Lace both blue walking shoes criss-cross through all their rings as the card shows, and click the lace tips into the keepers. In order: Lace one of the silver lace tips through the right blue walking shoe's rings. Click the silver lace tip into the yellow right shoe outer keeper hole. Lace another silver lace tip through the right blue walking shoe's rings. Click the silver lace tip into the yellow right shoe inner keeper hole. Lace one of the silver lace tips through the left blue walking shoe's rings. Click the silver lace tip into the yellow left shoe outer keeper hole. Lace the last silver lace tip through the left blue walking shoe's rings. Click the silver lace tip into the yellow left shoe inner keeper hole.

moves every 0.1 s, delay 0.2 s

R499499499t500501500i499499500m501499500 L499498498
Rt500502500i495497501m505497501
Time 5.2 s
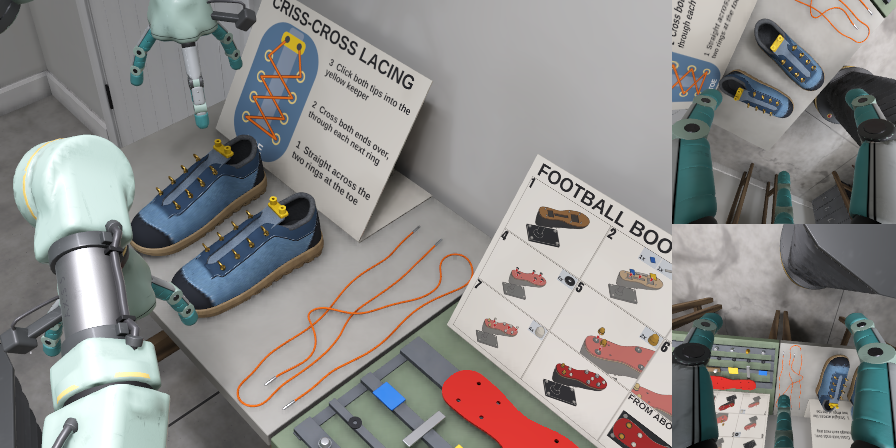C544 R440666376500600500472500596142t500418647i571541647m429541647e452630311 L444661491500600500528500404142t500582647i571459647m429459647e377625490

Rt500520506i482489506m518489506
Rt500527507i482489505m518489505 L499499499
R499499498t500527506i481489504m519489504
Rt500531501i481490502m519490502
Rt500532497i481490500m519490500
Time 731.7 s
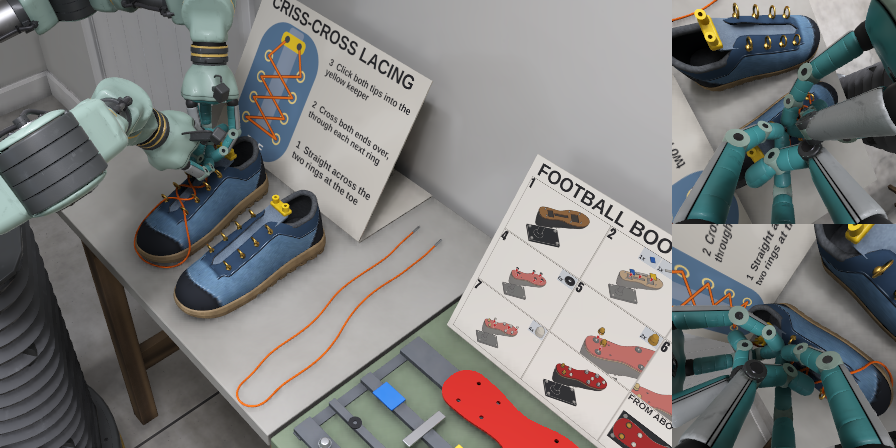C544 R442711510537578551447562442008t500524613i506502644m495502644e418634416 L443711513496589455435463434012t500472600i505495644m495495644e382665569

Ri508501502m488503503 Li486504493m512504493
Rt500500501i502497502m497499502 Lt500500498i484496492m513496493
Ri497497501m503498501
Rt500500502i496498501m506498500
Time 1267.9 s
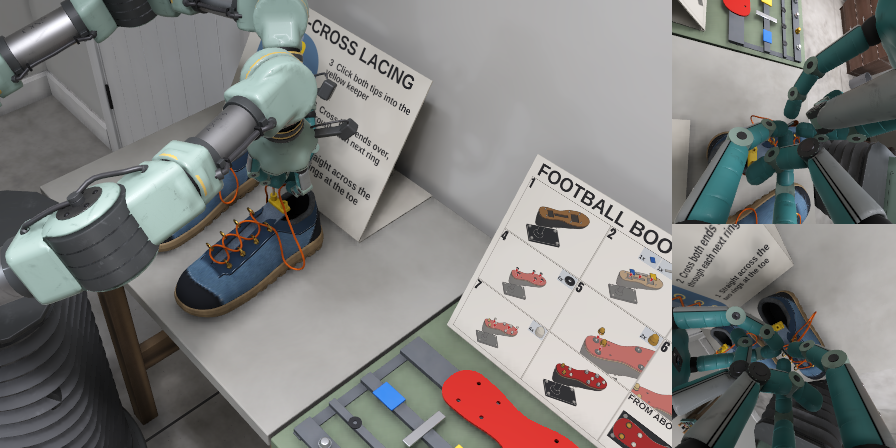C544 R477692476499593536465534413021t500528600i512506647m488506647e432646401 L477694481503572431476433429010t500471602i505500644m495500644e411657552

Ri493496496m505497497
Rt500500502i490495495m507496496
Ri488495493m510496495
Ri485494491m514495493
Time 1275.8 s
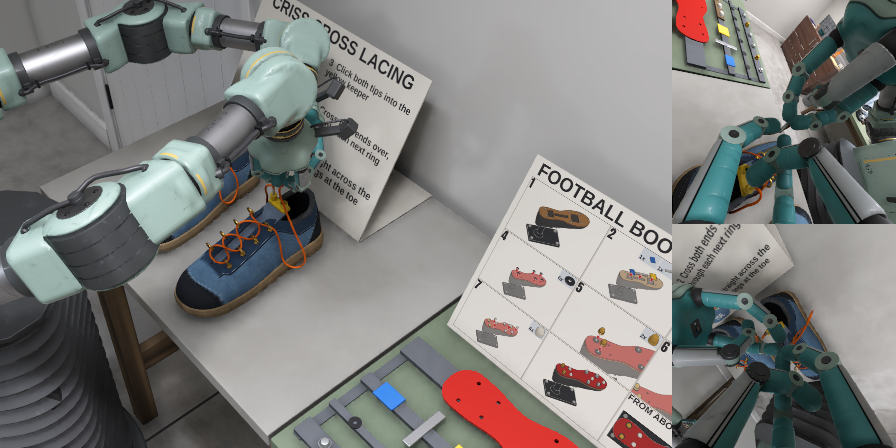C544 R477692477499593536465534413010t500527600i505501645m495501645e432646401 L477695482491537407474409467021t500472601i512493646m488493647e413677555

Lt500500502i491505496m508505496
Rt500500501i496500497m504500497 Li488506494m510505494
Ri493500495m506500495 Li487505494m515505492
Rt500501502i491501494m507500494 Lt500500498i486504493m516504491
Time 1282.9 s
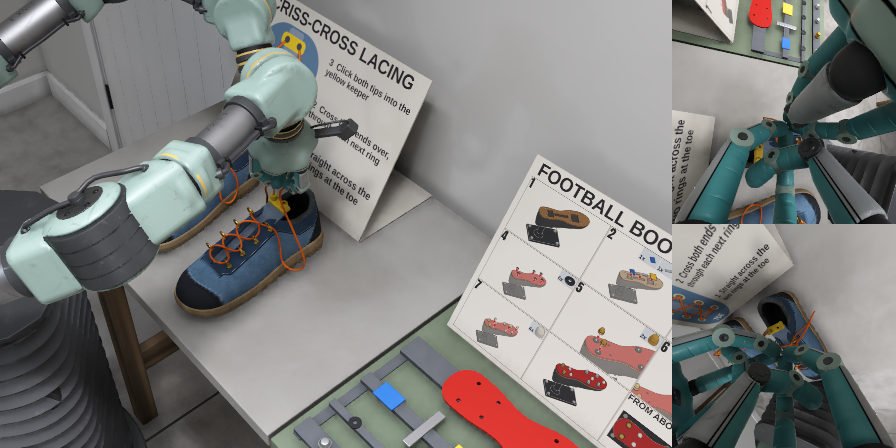C544 R477692477498593536465533413012t500528602i505504645m494505645e432646401 L475693481522578442474447419010t500472600i505499645m494499645e405648556

Rt500500501i488491491m511489492
Ri485494489m513491490 Li497501497m503501497
Rt500500502i482496489m514493490 Lt500500498i494503495m505502495
Li491505493m506503494
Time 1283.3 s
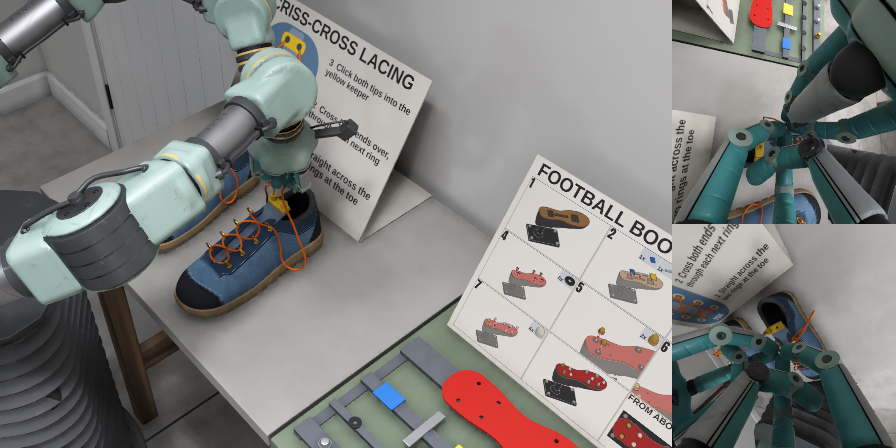C544 R477693476498593536465533413010t500528600i506500644m495501644e432646401 L476692481522578442474448419010t500472602i505497645m495498645e404648556

Li488506492m508505493
Li486507491m511506492
Li487507492m513507491
L498499497t500500501i487506493m514506492
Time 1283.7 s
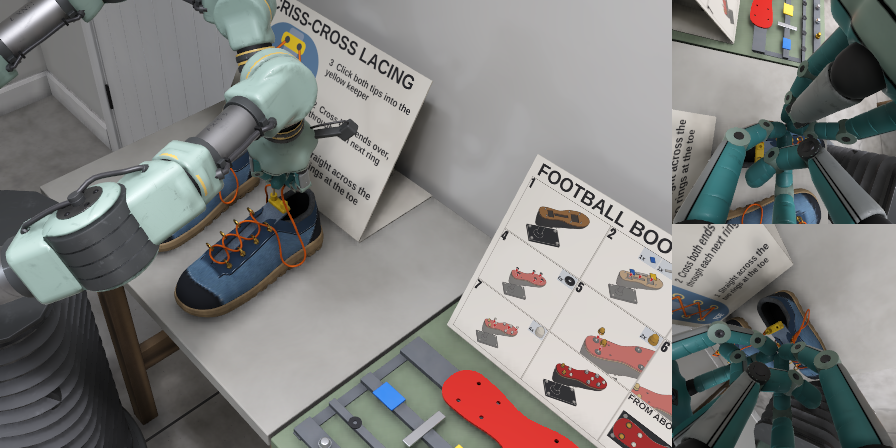C544 R476693476498593536465533413010t500528603i506498644m495499644e432646401 L476692481522578442474448419011t500472600i505497644m494497644e404648556

Lm514505493
Lt500500502i486504493m514503493
Li485504492m516503492
Li484504491m517503490
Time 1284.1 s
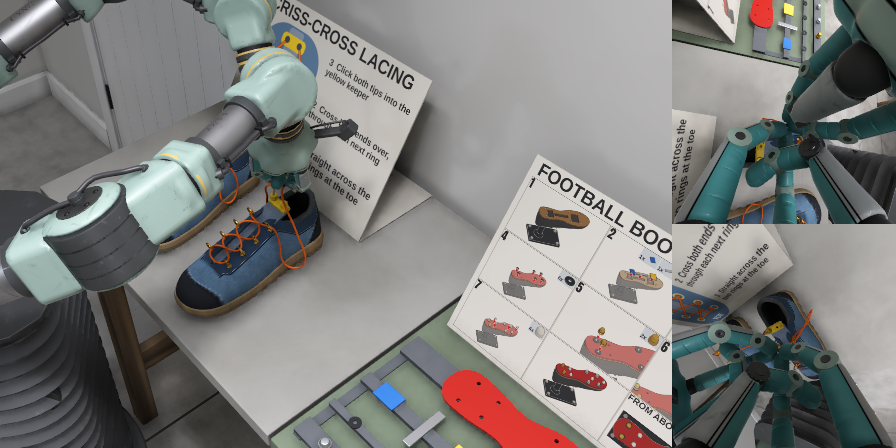C544 R476692476498593536465533413010t500528602i506499644m495500644e432646401 L476692481522578442474448419010t500472601i505498644m495498644e404648556

hold
hold
hold
hold
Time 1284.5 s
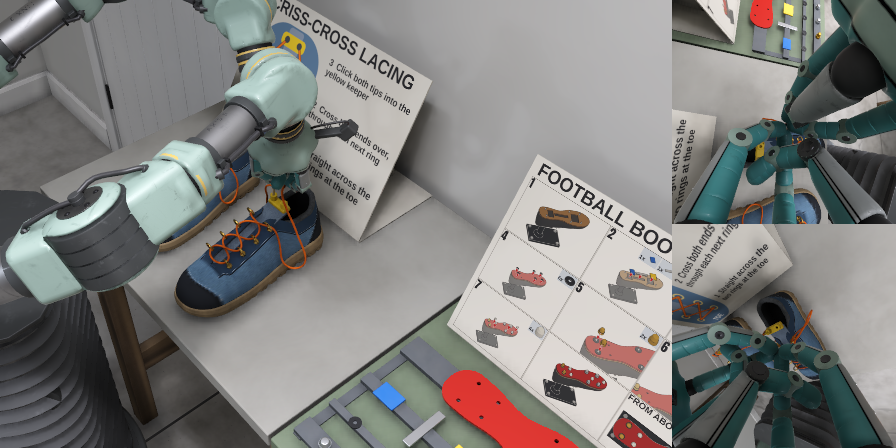C544 R477693476498593536464533413010t500528603i506499644m495499644e432646401 L476692481522578442474448419010t500472602i505497645m495498645e404648556

hold
Rt500500498i509505503m491505503
Ri511506503m489506503
hold
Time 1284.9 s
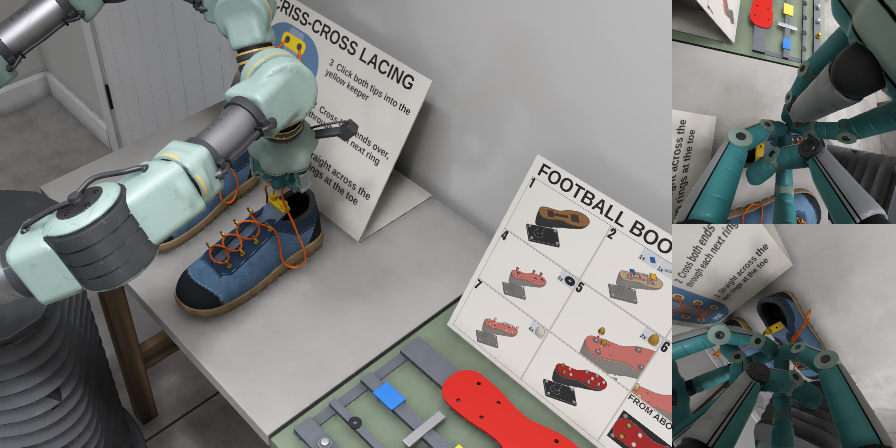C544 R477693476498593536464533413010t500528602i506499644m495500644e432646401 L476692481522578442474448419010t500472602i505497645m495498645e404648556

Ri508505502m490505503
Rt500500501i500503501m498502501 Li497500498m503501498
Rt500500502i497502500m502501500 Lt500500498i494500496m505501496
Ri496500499m504500499 Li492500495m506501495
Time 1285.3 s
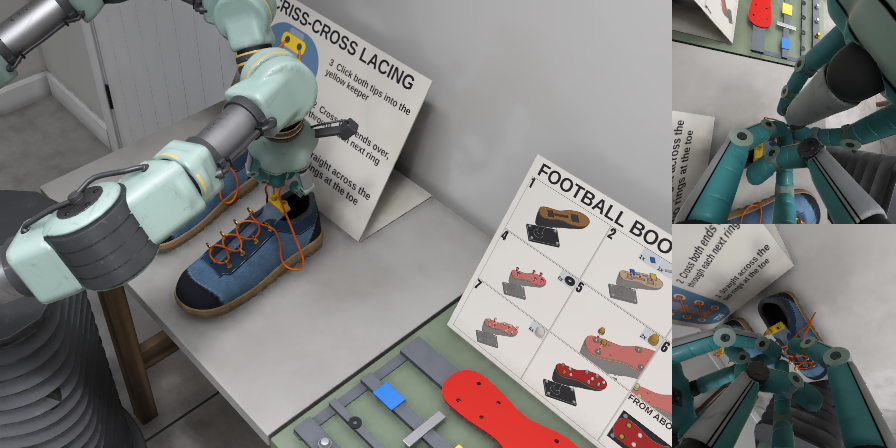C544 R477692477499593536465533413026t500528601i517505647m484506647e432646401 L475693481522578442474447419010t500472602i505499645m495498645e405648556

Li490500493m508500494
Ri498500500m502500500 Li488500492m511501492
Li486500491m514501492
Rm501500500
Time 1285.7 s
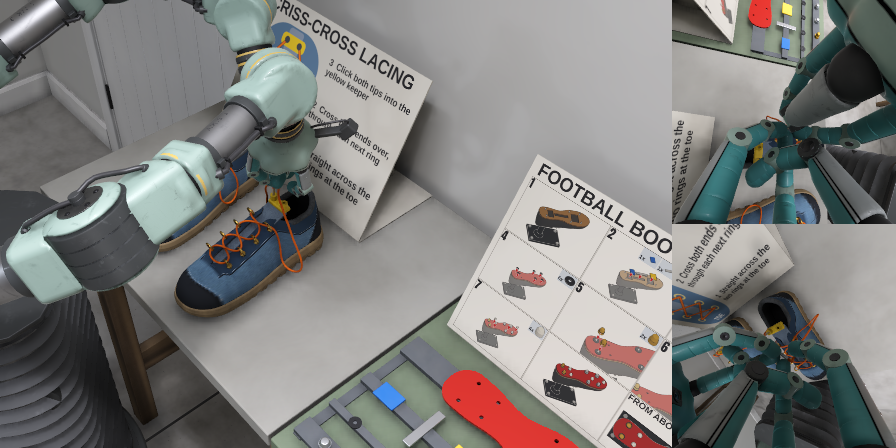C544 R477692477499593536465534413022t500528602i513506646m487507647e432646401 L476693481522578442474447419010t500472600i505498643m494498643e405648556

hold
hold
hold
hold
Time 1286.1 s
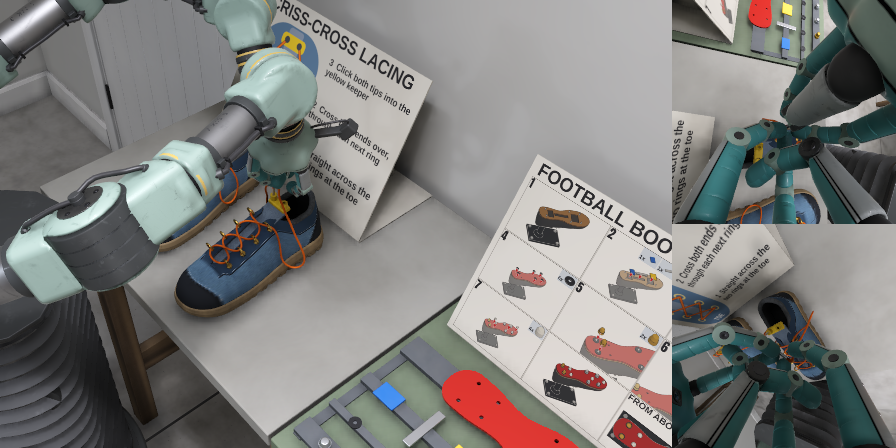C544 R477692477499593536465534413021t500528603i512507647m488507647e432646401 L476693481522578442474447419011t500472600i505498643m494498643e405648556

hold
hold
hold
hold
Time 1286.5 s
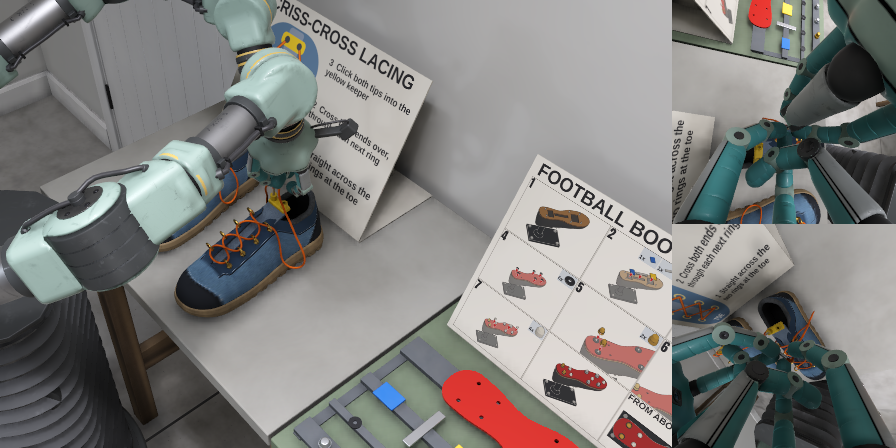C544 R477692477499593536465534413021t500528602i512507647m488507647e432646401 L476693481522578442474447419011t500472600i505498643m494498643e405648556

Rt500500499
Rt500500498
hold
R498497498
R498494496t500500501
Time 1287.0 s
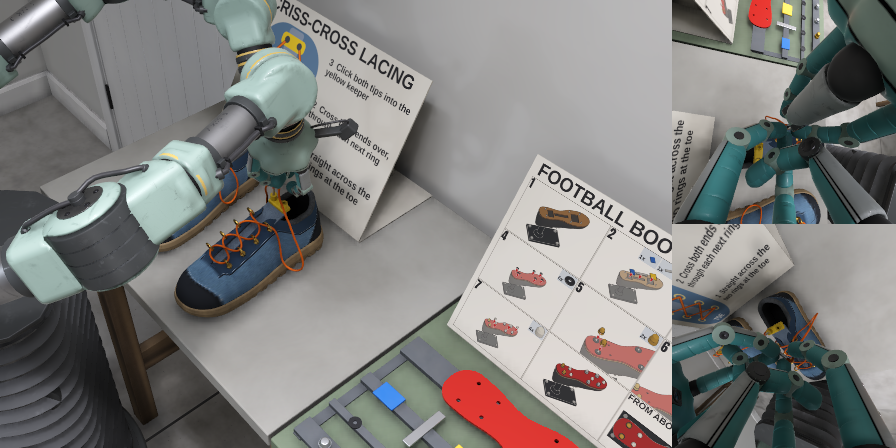C544 R477692477499593536465534413021t500528601i512507647m488507647e432646401 L476693481522578442474447419011t500472600i505498643m494498643e405648556

R497491491501500500500t500500502
R496488485505500498500
R495487479509500497500
R494489477513499495500e497505451
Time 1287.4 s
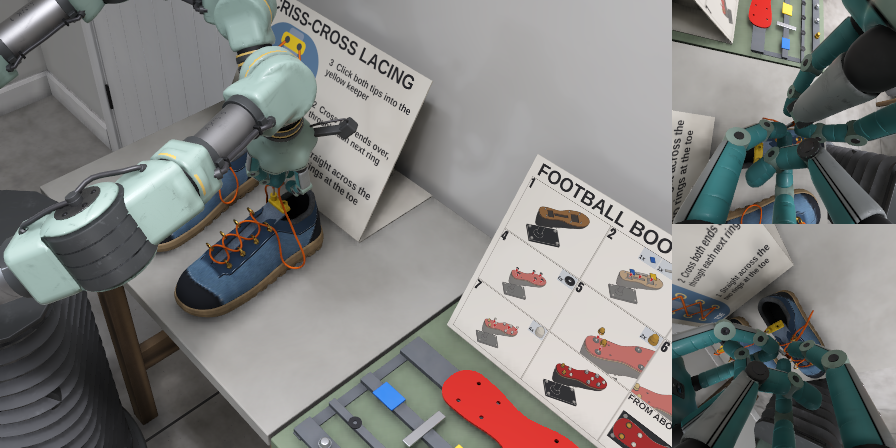C544 R476691475499593537465534413021t500528602i512507647m488507647e432646400 L476693481522578442474447419011t500472600i505498643m494498643e405648556

R493492478516499493500t500500498
R494497484517499492500
R495500490518499492500 L499499500498500501500
R496502495518499492500 L500501502495500503500
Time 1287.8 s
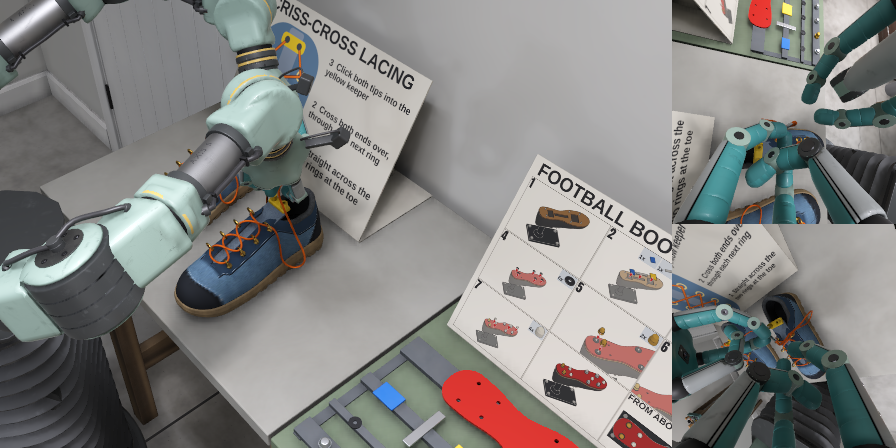C544 R475688470503588548467546417021t500528602i512507647m488507647e431646386 L475693481522578442474447419011t500472600i505498643m494498643e405649556

R496504498519499492500 L500503504491500506500
R496505500519499492500t500500501 L501505505488500508500
R496506501518499491500t500500502 L501506505485499510500
R496507502518499491500 L501507505484500511500
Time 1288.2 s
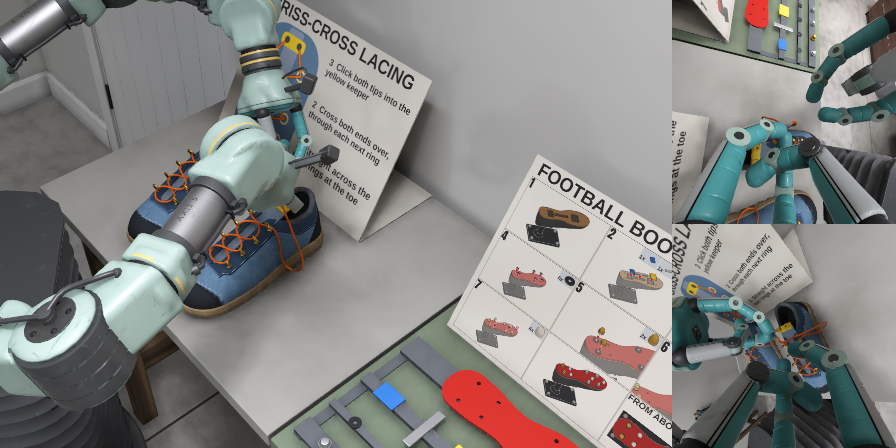C544 R474688468510576565473565429021t500528601i512507647m488507647e430654371 L476693481519576438475443422011t500472600i505498643m494498643e405651557

R497508502518500491500 L502507505484500511500
R498509503518500491500 L501506505486500510500
R499509503517500492500t500500498 L501505504489500508500
R499507503513500493500 L500502502493500505500
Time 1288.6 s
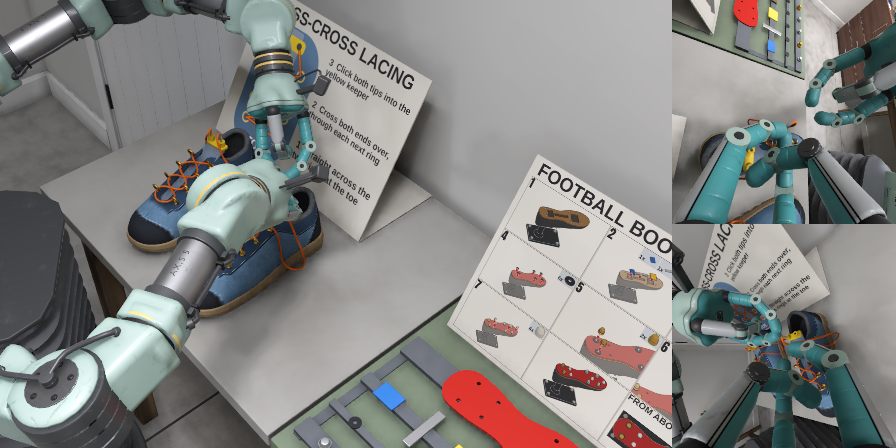C544 R474691469518557580483582445021t500528603i512507647m488507647e429665361 L476696483510565425484426434011t500472600i505498643m494498643e407660559

R499504502509500495500
hold
hold
R498499501501500500500t500500501
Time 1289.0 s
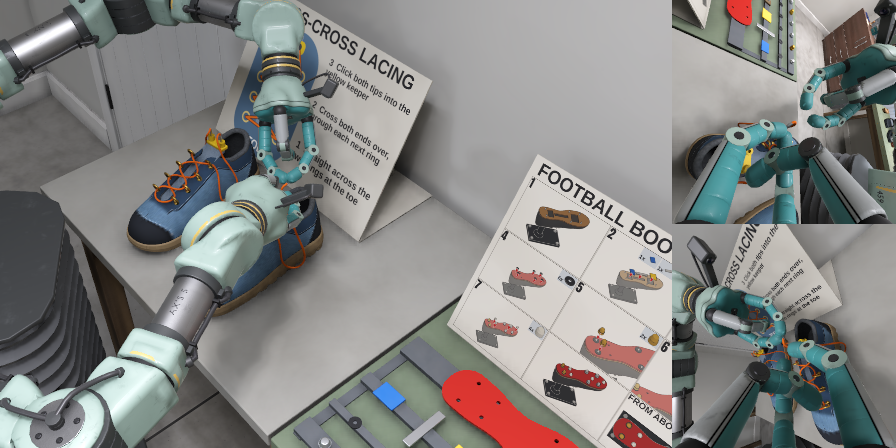C544 R474693470521545587489590457021t500528601i512507647m488507647e429674357 L477697483506559420489421440011t500472600i505498643m494498643e408665560

Rt500500502
hold
R499499500
hold
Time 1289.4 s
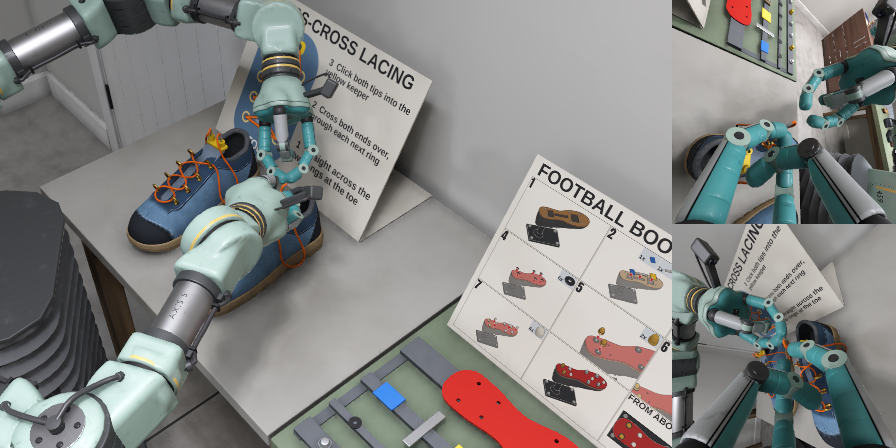C544 R474693470522542588489591459021t500528602i512507647m488507647e429675356 L477697483506559420489420440011t500472600i505498643m494498643e408665560

Rt500500498
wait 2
R499499501
hold
Rt500500501 L498499501
Rt500500502
hold
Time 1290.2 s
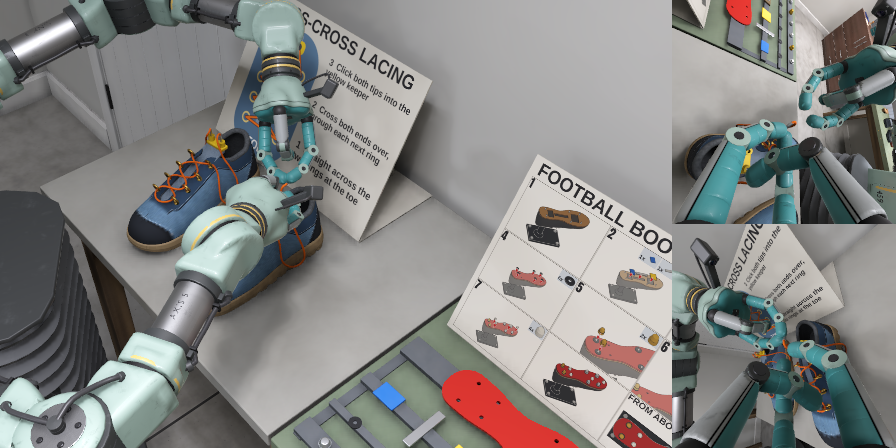C544 R474693470522542588489591459021t500528601i512507647m488507647e429675356 L477697483506559420489420440011t500472600i505498643m494498643e408665560

hold
hold
Rt500500498
Rt500497505
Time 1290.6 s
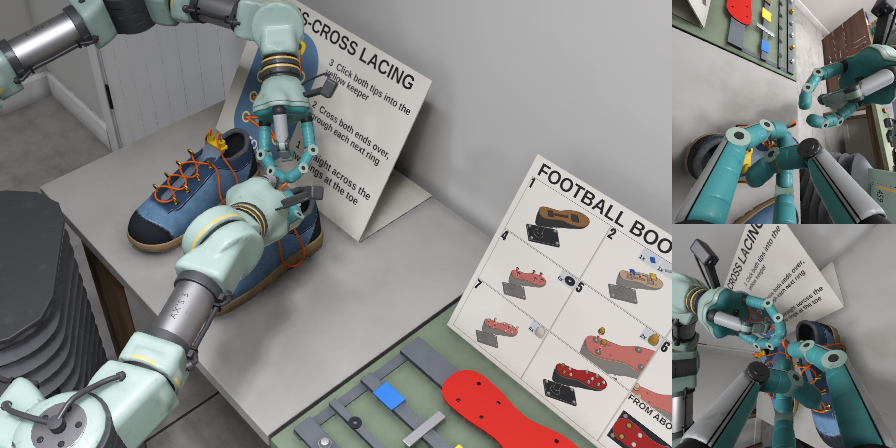C544 R474693470522542588489591459021t500528603i512507647m488507647e429675356 L477697483506559420489420440011t500472600i505498643m494498643e408665560

Rt500488521
Rt500484527
Rt500483522
Rt500482516
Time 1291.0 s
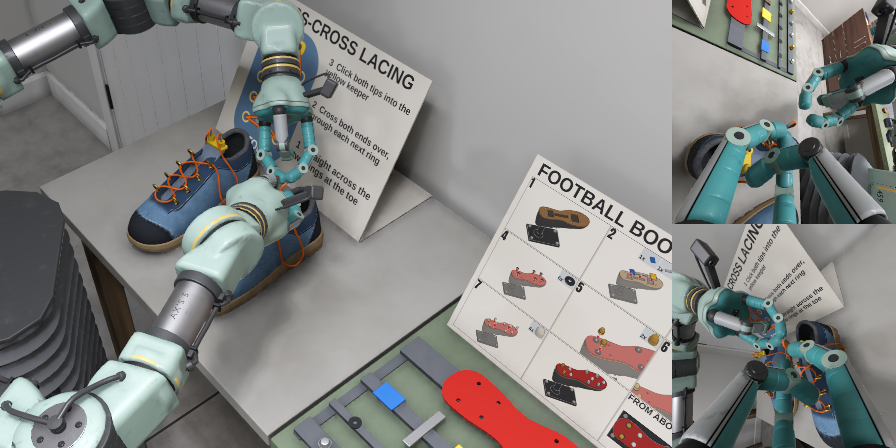C544 R474693470522542588489591459019t500524610i512507647m488507647e429675356 L477697484506559420489420440011t500472600i505498643m494498643e408665560

Rt500482513
Rt500485510
Rt500491504
Rt500498499
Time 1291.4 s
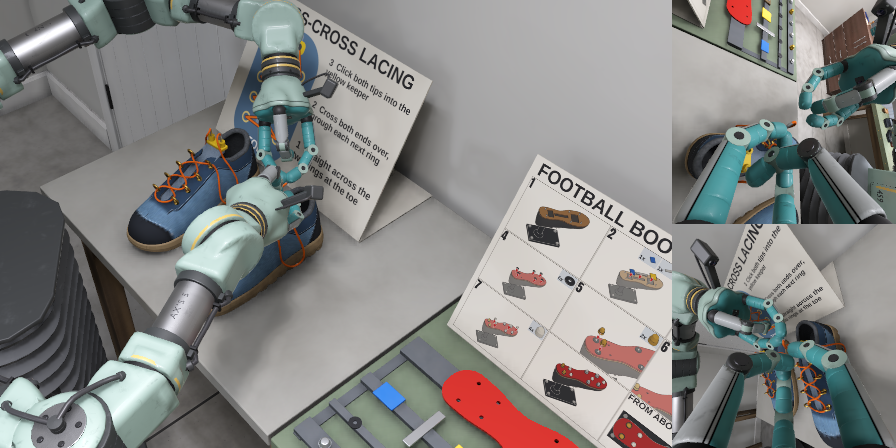C544 R474693470522542588489591459003t500501637i512507647m488507647e429675356 L477697484506559420489420440011t500472600i505498643m494498643e408665560

Rt500498500
Rt500493506
hold
hold
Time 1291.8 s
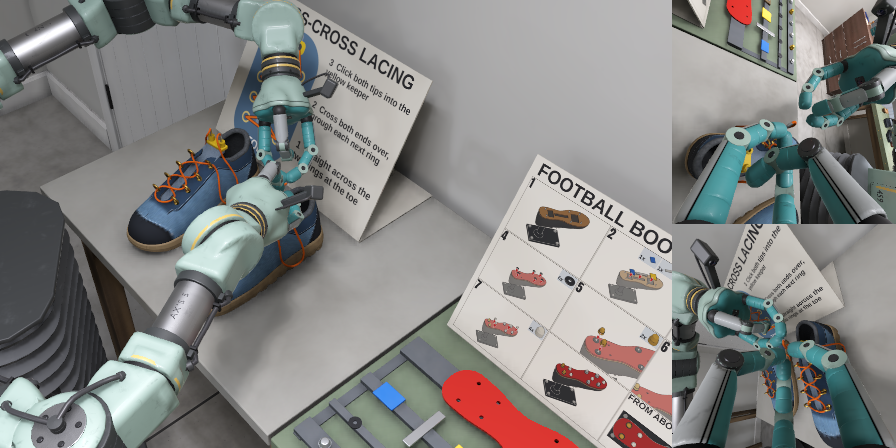C544 R474693470522542588489591459007t500494640i512507647m488507647e429675356 L477697484506559420489420440011t500472600i505498643m494498643e408665560

hold
hold
R499499502500500503500
R500500503501500507500
R501500505502500513500
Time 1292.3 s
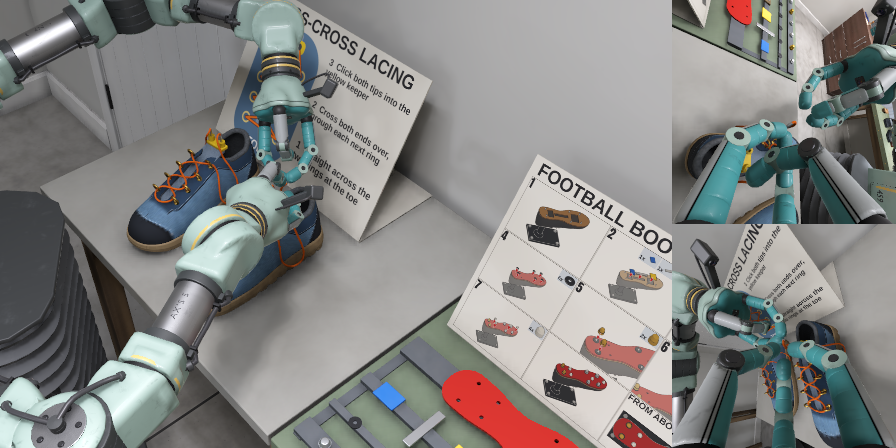C544 R474693470522542588489591459012t500487647i512507647m488507647e429675356 L477697483506559420489420440011t500472600i505498643m494498643e408665560

R502501505503501517500
R502501506504501520500
R502502506504501521500
R503503507504501520500
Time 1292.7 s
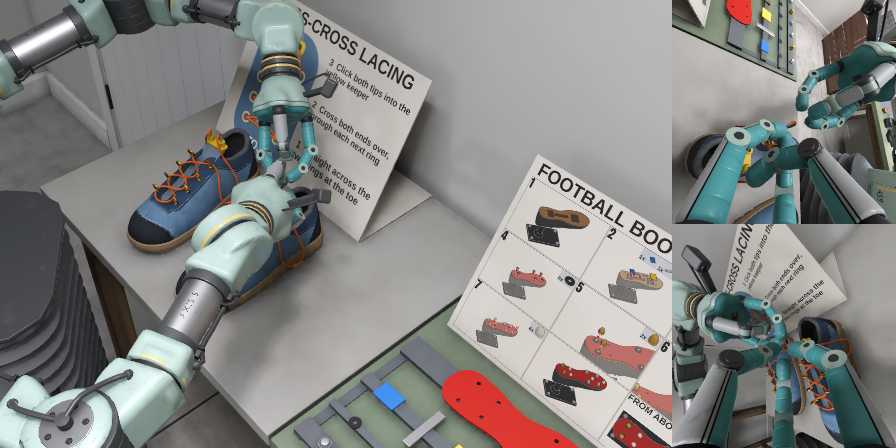C544 R475694472517543589478589461012t500487647i512507647m488507647e430677359 L477697484506559420489420440011t500472600i505498643m494498643e408665560

R502502507503501518500
R501503507502500514500
R500501506
R500502506501500504500
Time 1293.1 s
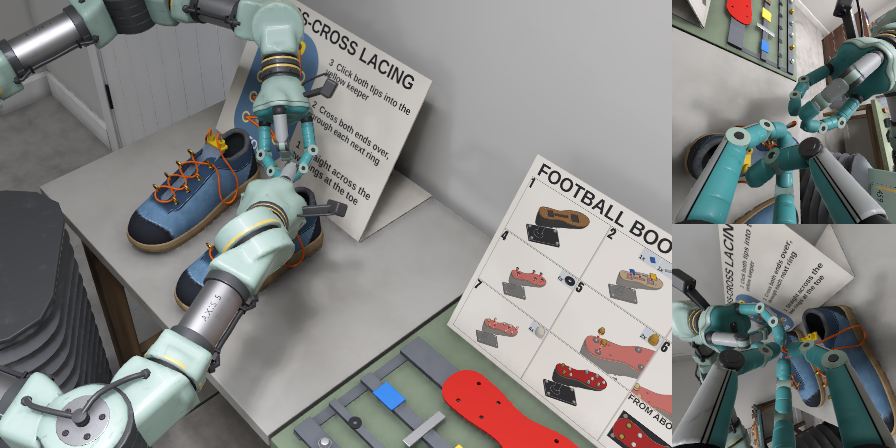C544 R476695474508542590458584465012t500487647i512507647m488507647e432680362 L477697483506559420489420440011t500472600i505498643m494498643e408665560

R499501506
R499502506
R499501506
R499501505
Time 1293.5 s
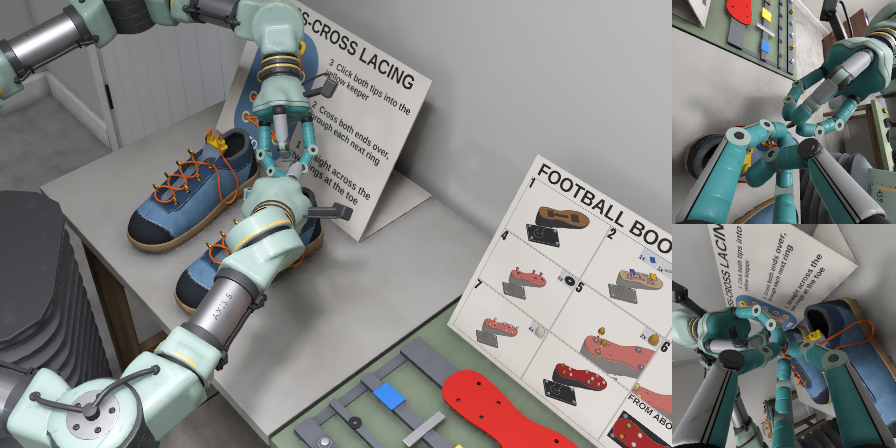C544 R476696476505541591451581466012t500487647i512507647m488507647e433682365 L477697484506559420489420440011t500472600i505498643m494498643e408665560

R499500504
hold
hold
hold
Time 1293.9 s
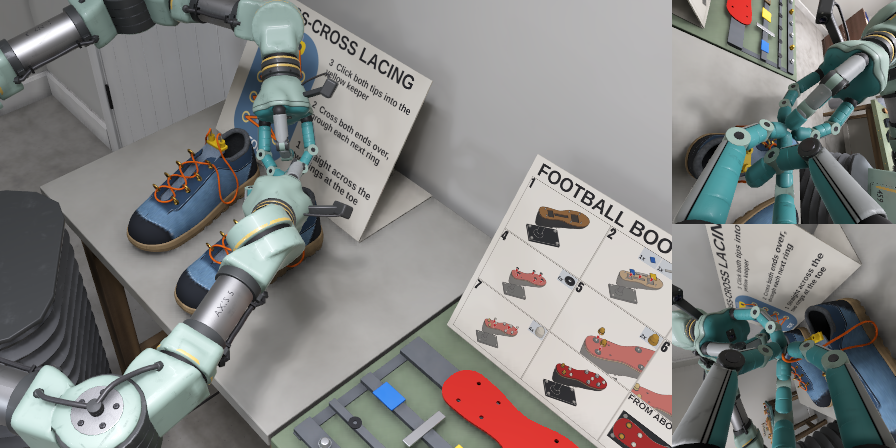C544 R476697478505541591451580466012t500487647i512507647m488507647e434682366 L477697484506559420489420440011t500472600i505498643m494498643e408665560

hold
Rt500507499i492496497m508495497
hold
hold
Rt500506498i494496497m504498498
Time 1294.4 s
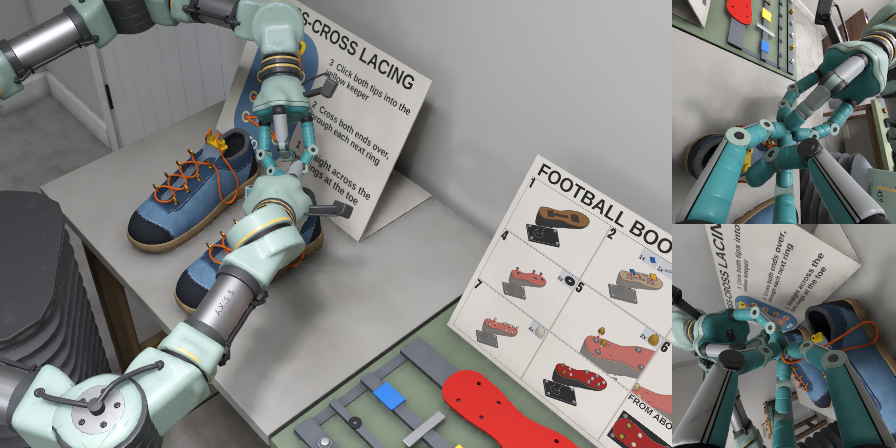C544 R476697478505541591451581466008t500488647i511506646m489506646e434682366 L477697484506559420489420440011t500472600i505498643m494498643e408665560

Rt500508497i490494496m507497498 Li495502499m506502499
Rt500511495i488493494m510496496 Li493503499m509503498
Rt500512494i488492494m512494495 Lt500500501i491504498m510503498
Rt500513492i486491491m514493493 L499498499i489505496m512504495
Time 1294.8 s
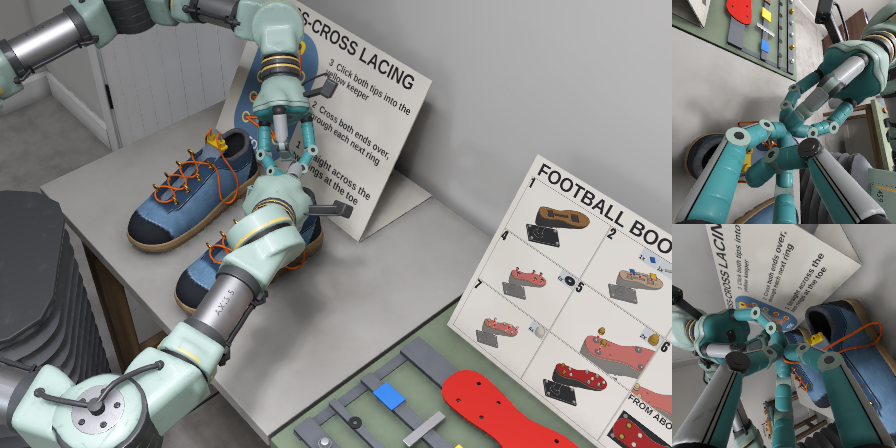C544 R476697478505541591451581466001t500491647i507505646m493504645e434682366 L477697484506559420489420440011t500472600i505497643m494497643e408665560

Rt500514491i485490490m515492491 Lt500500502i487505493m514505492
Li487505491m514504491
hold
hold
